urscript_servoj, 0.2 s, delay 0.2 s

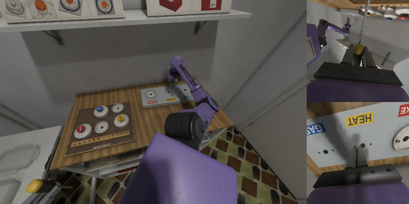R joints 143 126 64 90 -66 -138 70, 246 -695 103, 1 1 -100, 78 62 1, 7. L joints 79 74 76 122 14 -47 -103, 396 81 194, 0 -100 -6, 100 1 0, 29. Torso joints 804. Base. Head -62 49. Camera 86 -70 647, 30 -58 -76, -89 -46 0
servoj([2.4914, 2.2021, 1.1113, 1.5740, -1.1604, -2.4082, 1.2281]) # right
rq_move(237) # right
servoj([1.3800, 1.2836, 1.3289, 2.1255, 0.2425, -0.8249, -1.7941]) # left
rq_move(177) # left
set_torso([0.804])
set_base([0.000, 0.000, 0.0000])
set_head([-1.0906, 0.8562])

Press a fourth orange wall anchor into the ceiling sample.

servoj([2.5417, 2.2250, 1.0840, 1.5295, -1.2470, -2.3753, 1.1493]) # right
rq_move(255) # right
servoj([1.3802, 1.2842, 1.3293, 2.1266, 0.2428, -0.8248, -1.7945]) # left
rq_move(255) # left
set_base([0.000, 0.000, 0.0001])
